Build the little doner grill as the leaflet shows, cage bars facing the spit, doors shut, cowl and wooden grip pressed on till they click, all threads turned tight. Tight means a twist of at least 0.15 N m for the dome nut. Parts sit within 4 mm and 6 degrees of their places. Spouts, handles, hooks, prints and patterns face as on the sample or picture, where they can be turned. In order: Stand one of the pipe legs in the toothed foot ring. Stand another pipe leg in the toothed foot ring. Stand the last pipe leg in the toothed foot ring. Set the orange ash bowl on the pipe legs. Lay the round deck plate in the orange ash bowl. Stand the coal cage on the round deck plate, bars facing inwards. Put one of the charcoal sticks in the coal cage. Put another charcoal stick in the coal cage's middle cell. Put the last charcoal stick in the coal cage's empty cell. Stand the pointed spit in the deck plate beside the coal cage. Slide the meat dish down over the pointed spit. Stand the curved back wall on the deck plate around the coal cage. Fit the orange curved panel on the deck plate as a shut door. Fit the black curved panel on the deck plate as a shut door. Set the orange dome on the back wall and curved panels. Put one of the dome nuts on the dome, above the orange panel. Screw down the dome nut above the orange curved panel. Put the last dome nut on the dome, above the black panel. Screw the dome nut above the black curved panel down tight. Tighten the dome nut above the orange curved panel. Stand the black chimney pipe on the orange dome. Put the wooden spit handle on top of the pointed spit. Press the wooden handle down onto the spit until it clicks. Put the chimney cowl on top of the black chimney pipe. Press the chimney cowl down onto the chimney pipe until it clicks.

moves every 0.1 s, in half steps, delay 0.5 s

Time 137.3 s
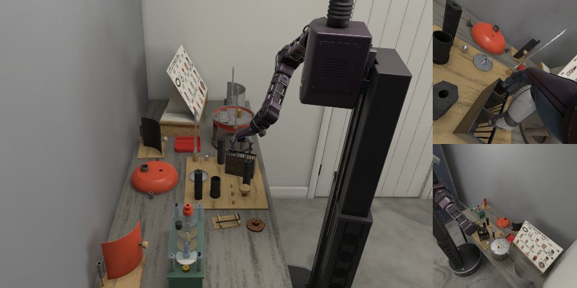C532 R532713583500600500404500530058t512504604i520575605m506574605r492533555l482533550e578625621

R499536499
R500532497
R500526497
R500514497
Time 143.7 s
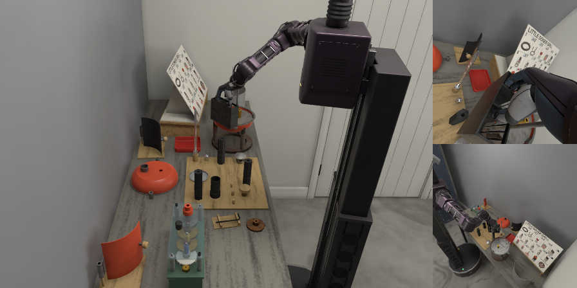C532 R512673613499600499434500575038t512514604i520565605m505565605r491536547l482535542e580602631

R524480555500528500500
R527500538503526500500e501494501
R526520528503526500500e496504499
R520542517500526500500e487514496
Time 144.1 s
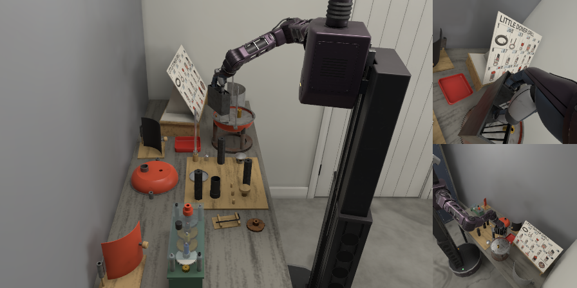C532 R506667634497600499455500589038t511514604i520565605m505565605r491536547l482535542e580599632

R516556513500524500500t504530491e482524493
R510556504500518500500e477528492
R506548500500514500500e480524492
R504534496500508500500
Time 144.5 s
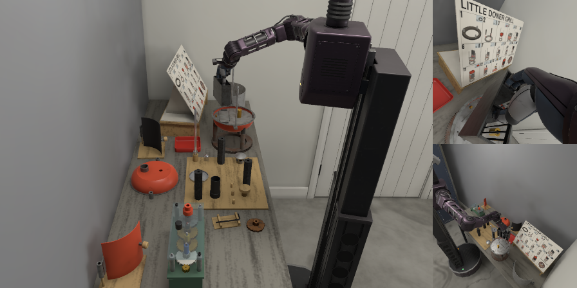C532 R511664648498600499475500597038t511514604i520565605m505565605r491536547l482535542e582597632

R504522496501504501500
R503506497501502501500
hold
R501492496
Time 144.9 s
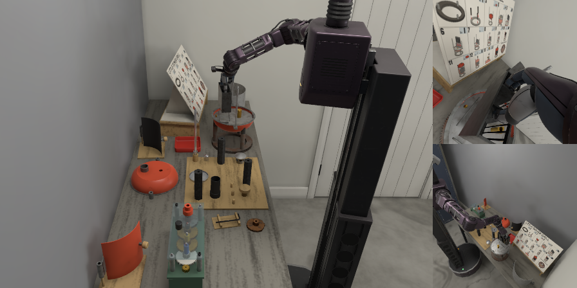C532 R514676651498600500491500600038t511514604i520565606m505565605r491536547l482535542e578601631

hold
hold
hold
hold
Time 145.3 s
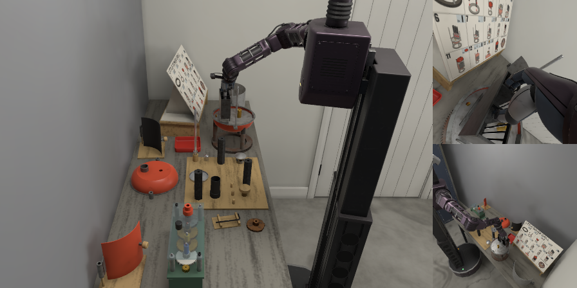C532 R514682651497600500495500600038t512514604i520565606m505565605r491536547l482535542e576605630

R503488497
hold
hold
hold
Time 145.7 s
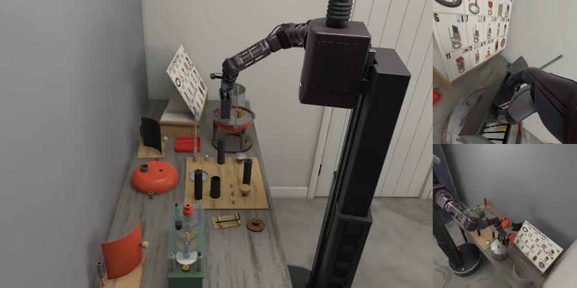C532 R514682651497600500495500600038t512514604i520565606m505565605r491536547l482535542e576605630

R503496494500502500500
R503500492
R503502492500504503500
R504500493t504530491
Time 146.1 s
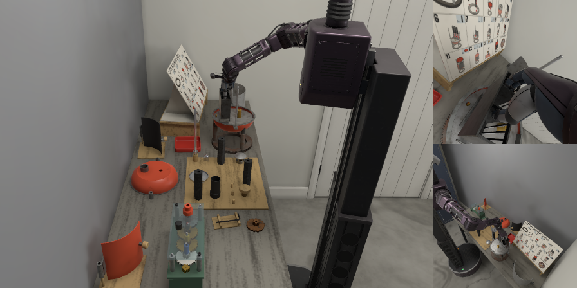C532 R514682651497600500495500600038t512514604i520565606m505565605r491536547l482535542e576604630

hold
hold
hold
R500496497
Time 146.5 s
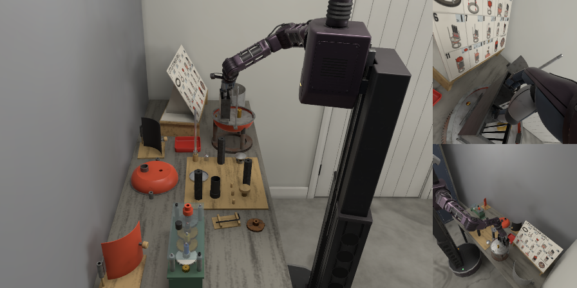C532 R514682651497600499496500600038t512514604i520565606m505565605r491536547l482535542e576605630

R500500497
R503502497
R503502497
R503502497
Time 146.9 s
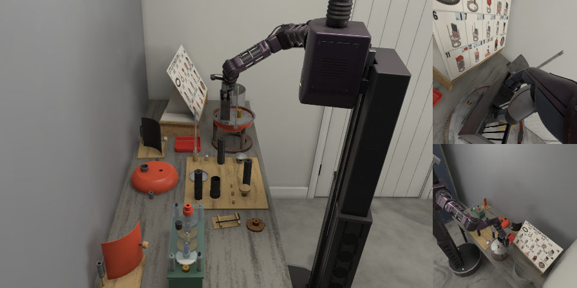C532 R514683650496600500497500600038t512514604i520565606m505565605r491536547l482535542e576605629

R501504496
hold
R503492497
hold
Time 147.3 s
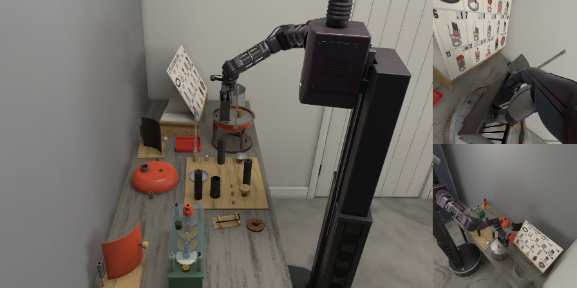C532 R514685650496600499497500600038t513514604i520565606m505565605r491536547l482535542e575606629

hold
hold
hold
hold
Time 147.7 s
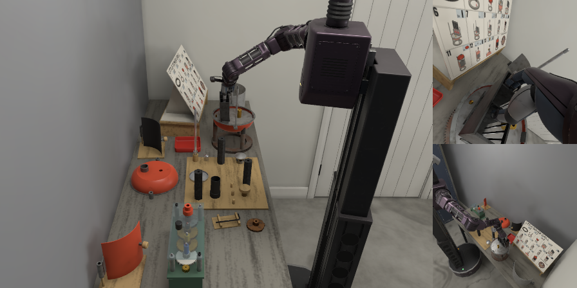C532 R514686650496600500497500600038t513514604i520565606m505565605r491536547l482535542e575607629

R501494496
R500494494
R499494493
R497498494
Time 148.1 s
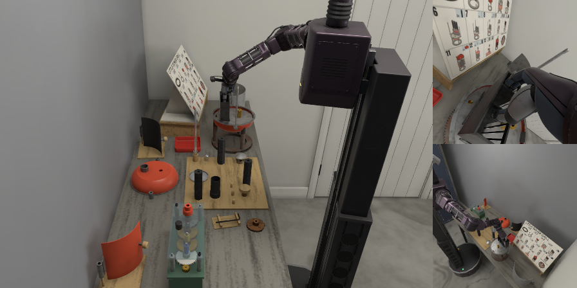C532 R514685650496600499497500600038t513514604i520565606m505565605r491536547l482535542e575606629

R499500496
R501500496
hold
hold
hold
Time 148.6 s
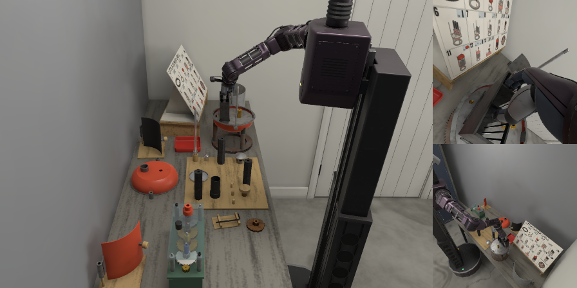C532 R514686650496600500497500600038t513514604i520565606m505565605r491536547l482535542e575607629

R504494496499500504500
R507498499497500506500
R507500499497498506500
R507500499497498506500
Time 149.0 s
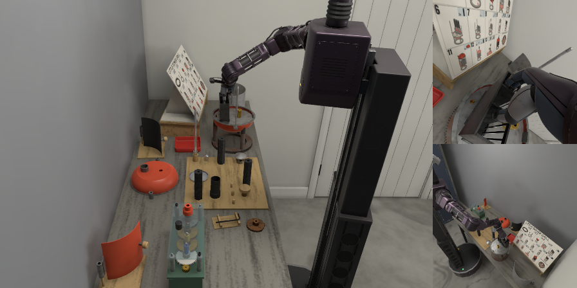C532 R513687650496600500497500600038t513514604i520565606m505565605r491536547l482535542e574607628

hold
hold
Rt501530491
hold
hold
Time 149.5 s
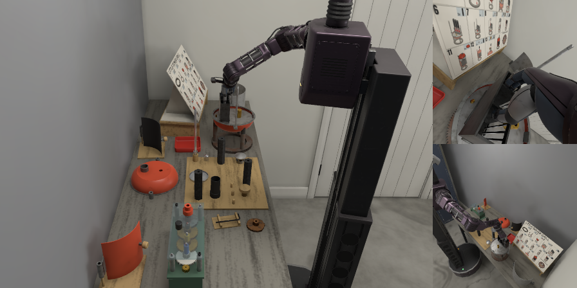C532 R514687650494600498497502600038t513514604i520565606m505565605r491536547l482535542e576607629

R501494499
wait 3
R501494496
hold
hold
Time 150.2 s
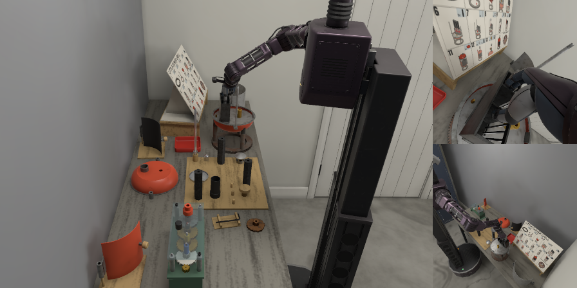C532 R514687650492600497496502600038t512514604i520565606m505565605r491536547l482535542e576607629

hold
R501492496
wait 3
R503496497t503525493i499487497m500488497
R500502497t501510498i500495499m500495499
Rt500499500i500501500m500501500
Rt500497500i500503500m500503500
Rt500496500i500505500m500505500
Rt501489500i500512500m500512500r500500501l500499501
R503498497t501492500i500507500m500507500r500498505l500498504
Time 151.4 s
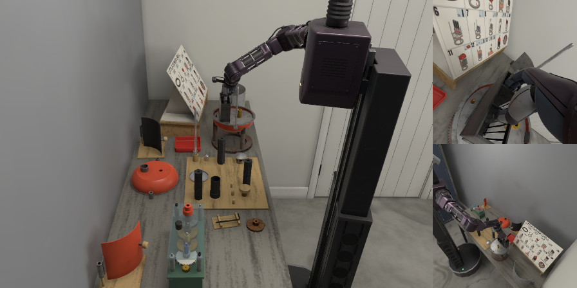C532 R514687650492600497496502600038t512514604i520565605m505565605r491536547l482535542e577607629

R503498497t501496500m500503500r500499504l500499503
Rr501498504l501499505
Rr501498503
Rr500499503l501500503
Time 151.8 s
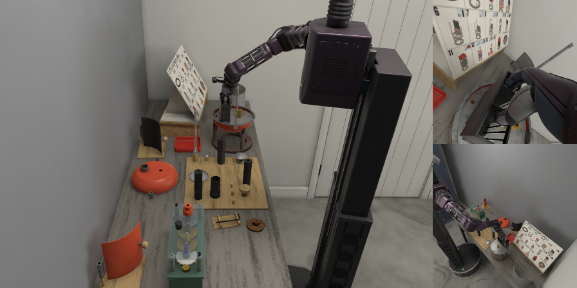C532 R514688650492600497496502600045t512510604i520568605m506568605r491536547l482535542e576607629

hold
Rl500500501
R499500499r500501501
hold
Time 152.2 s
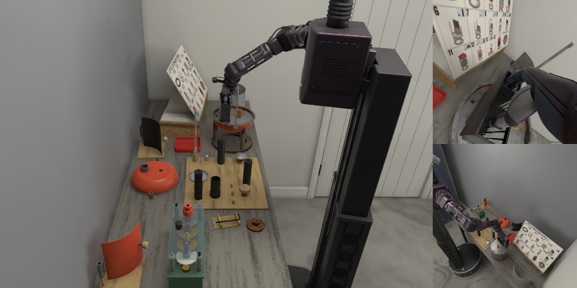C532 R514688650492600497496502600059t513503604i520575605m506575605r492534551l482533546e576607629

hold
Rr500500501
hold
hold
R501490499
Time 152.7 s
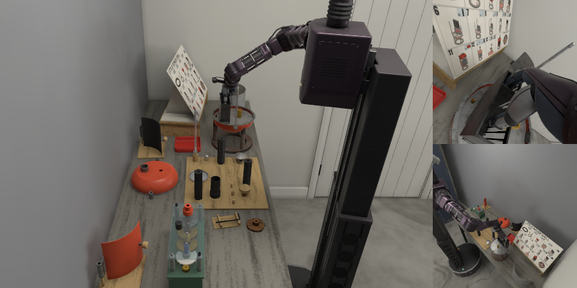C532 R514688650492600497496502600059t513503604i520575605m506575605r492534555l482533550e576607629

R501480499
R500466497
R500454494
R497444489499496499500
R493446482497490497500
R484460459496480496500
R476480436494474494500
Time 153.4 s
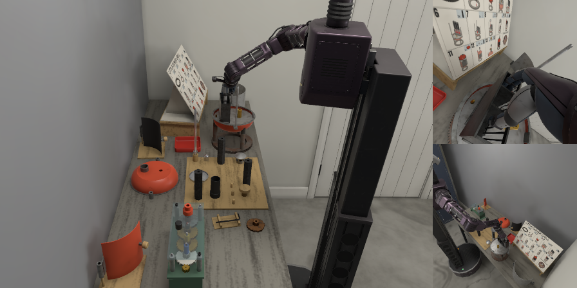C532 R514686650492600497496502600059t513503604i520575605m506575605r492534556l482533550e577606629

R473502419496468493500
R476520414497464494500
R484536411500462494500
R491544412501464496500e477524489
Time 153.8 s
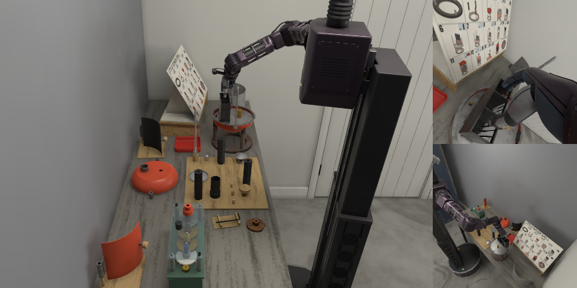C532 R513676649493600496493503600059t513503604i520575605m506575605r492534556l482533550e579602631

R498556414501464496500e477530486
R501564414503462500500e482534484
R510572419504464501500
R515576425506464503500
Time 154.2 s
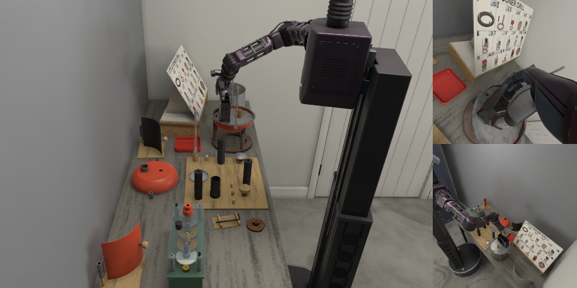C532 R509676634498600493472507596059t513503604i520575605m506575605r492534556l482533550e577603630

R517572441506468503500
R517566452504472504500
R513550467504478504500
R507530484503486503500
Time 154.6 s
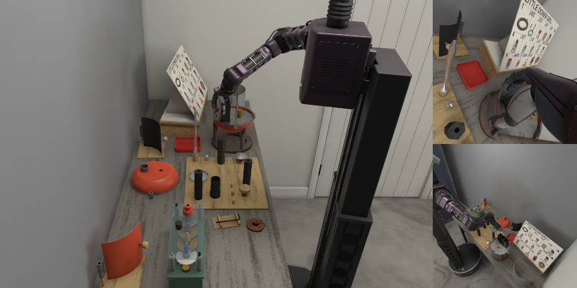C532 R508687617503600494449506586059t513503604i520575605m506575605r492534556l482533550e572609627

R503512494501492501500
hold
hold
hold
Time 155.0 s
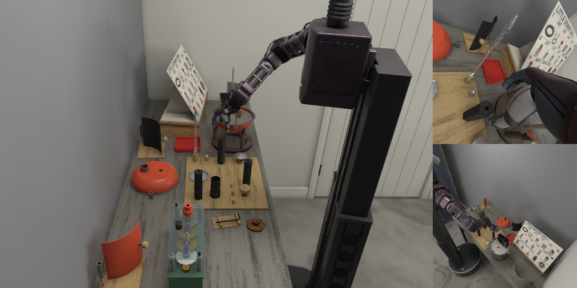C532 R511701605501600499430502572059t513503604i520575605m506575605r492534556l482533550e571619623

hold
hold
R500500500
hold
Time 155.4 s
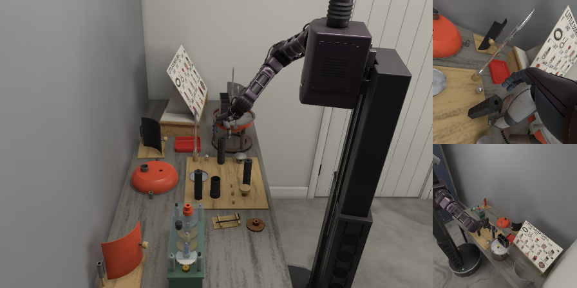C532 R512705603500600500425500566059t513503604i520575605m506575605r492534556l482533550e571621622

hold
R499498499
hold
R499500499t500505500i500495500m500495500
R500510500
R500520500t500505500i500495500m500495500
R500528500t500504500i500498500m500498500
R500532497t500514499i499494500m500493499r500500498l500500499e489514489
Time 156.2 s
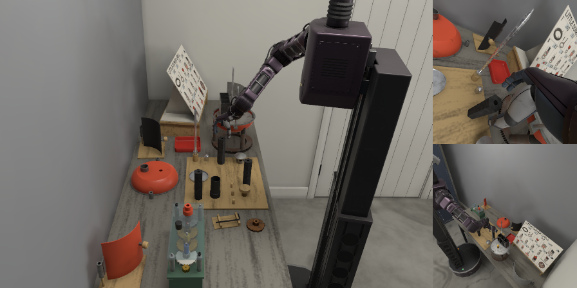C532 R512705603500600500425500567059t513503604i520575605m506575605r492534556l482533550e571621622

R500530497t500506500i500497500m500497500r500500499l501500500
R500522497t500497500i500501500m500501500r500500501
R501514499r500500501l500500501
R501504499t500495500i500502500
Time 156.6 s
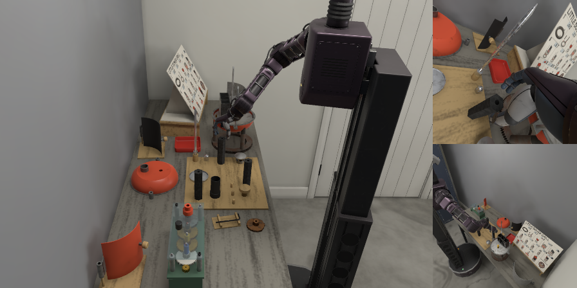C532 R511708603500600500425500567048t513509604i520570605m506570605r492534556l482533550e571622621

hold
hold
hold
Rt500506500i500495500m500495500
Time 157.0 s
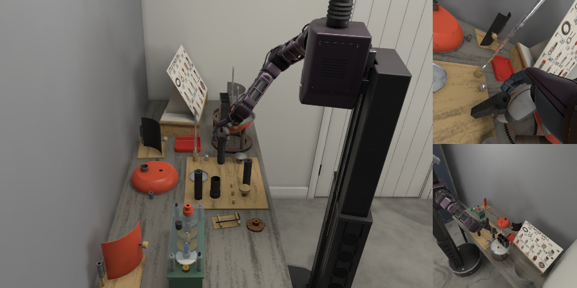C532 R511714603500600500425500567042t513513604i520568605m506567605r492534555l483533550e569625619

hold
Ri500495500m500495500
Rt500504500i500495500m500495500
Rt500504500i500494500m500495500
Rt500504500i500495500m500495500
Rt500504500i500494500m500495500
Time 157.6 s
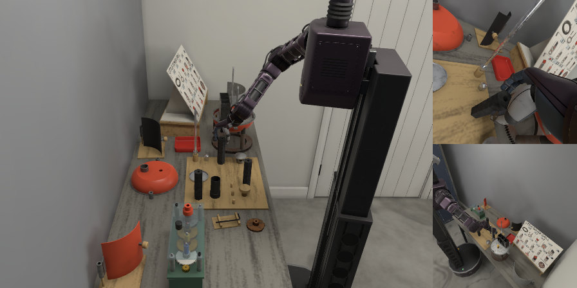C532 R511714603500600500425500567041t513513604i520566606m506566605r492534556l482533550e569625619

Rt500499500i500499500m500497500
Rt500505499i500497499l500500499
Rt501511497i499496498m500497498r500500498l500500498
Rt501516496i499494498m499495497l501500498
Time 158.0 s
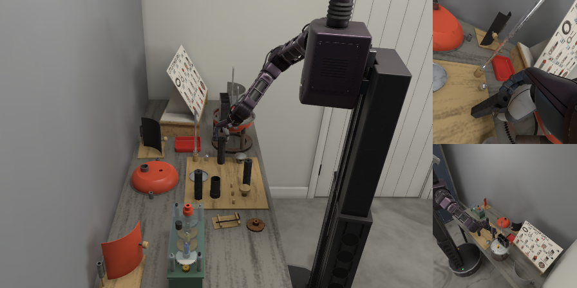C532 R511714603500600500425500567029t513518604i520560606m506560605r492534556l482533550e569625619

Rt501514497m499495498r500500497l501500498
Ri499492498m500494498l501501498
Rr500500498
Rr500500498l500500498
hold
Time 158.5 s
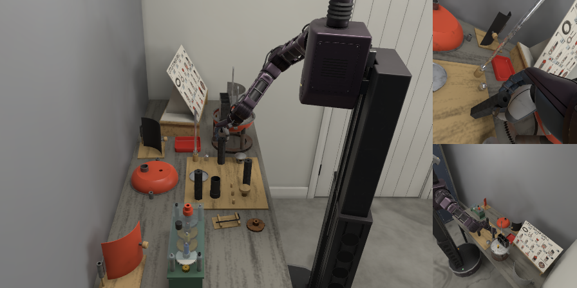C532 R511714603500600500425500567026t513519604i520558605m506558605r492534554l482533549e569625619

Rr500500498l500500498
R500496497
R500488497r500500498l500501498
R501478499
R501474499
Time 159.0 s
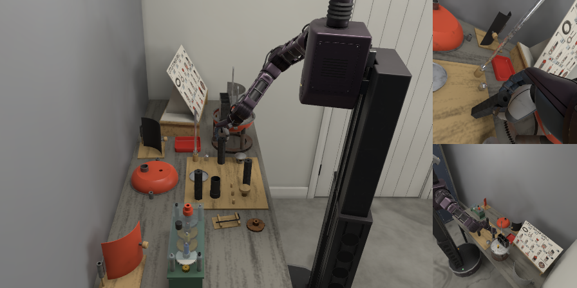C532 R511714603500600500425500567026t513519604i520558605m506558605r492534551l482533546e569625619

R500474500i500493499r500501499l500501499
R500484497
hold
R500498497
Rr499501499
